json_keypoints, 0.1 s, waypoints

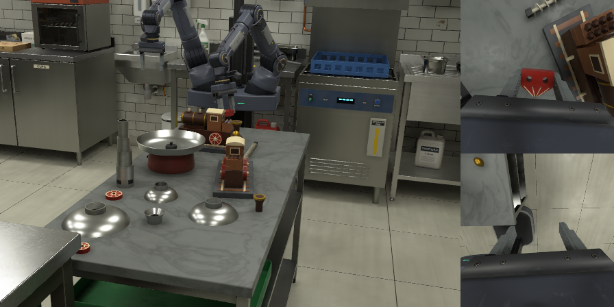R 422 -321 1053, 0 0 -100, 0 -100 0, 78. L 563 60 908, 15 21 -97, 83 -56 0, 54. Base. Camera 2717 440 1441, -94 -16 -31, -18 98 3
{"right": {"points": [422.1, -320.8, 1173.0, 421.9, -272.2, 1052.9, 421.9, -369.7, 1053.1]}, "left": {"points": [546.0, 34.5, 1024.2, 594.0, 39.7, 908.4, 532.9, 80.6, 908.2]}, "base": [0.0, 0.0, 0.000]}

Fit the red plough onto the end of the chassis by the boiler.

{"right": {"points": [421.8, -322.6, 1172.5, 421.6, -273.9, 1052.5, 421.6, -371.4, 1052.6]}, "left": {"points": [546.5, 32.4, 1024.5, 590.1, 40.0, 908.4, 536.6, 76.6, 908.8]}, "base": [1.0, -51.0, -0.023]}
